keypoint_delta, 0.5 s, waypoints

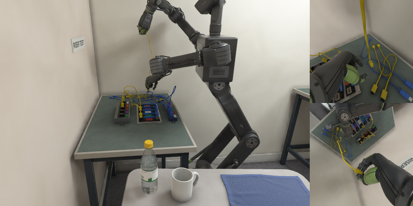R -89 38 1486, -47 51 72, -12 77 -62, 7, tips 15 36 124, 24 59 125, 6 58 125, -10 43 56, -22 42 51. L -33 439 1480, -5 93 36, 100 5 2, 15, tips 15 -26 124, 15 -68 125, 7 -43 74, -10 -40 66, -22 -39 60. Base. Camera 553, 0 35 94, 100 1 0

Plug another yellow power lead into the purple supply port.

R500500500499505496501494505t501513495i499494498m499494497r500499501l500500500 L478505515510500499501501500t500500500i500500500m500500499l500500500
